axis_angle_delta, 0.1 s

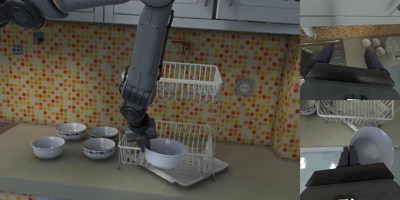R 238 -535 208, 57 -12 -81, 11 -97 22, 8. L 470 332 624, 72 -23 -65, -30 -95 1, 94. Camera -681 -630 601, 97 9 -24, 11 -99 6

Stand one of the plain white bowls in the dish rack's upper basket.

right position: 0.2 -3.2 4.4; rotation: -0.38 -0.21 0.90 1.1; gripper: 0.0
left position: 0.0 0.0 0.0
